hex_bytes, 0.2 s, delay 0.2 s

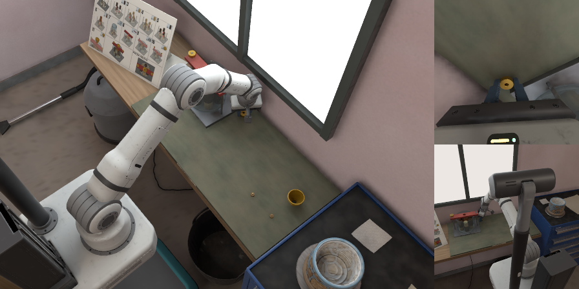R 110 1257 966, -2 97 25, -99 1 -10, 29. Base. Camera 1285, 0 84 55, 100 0 0

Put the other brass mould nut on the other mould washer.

8458386097768015F1C83800800800
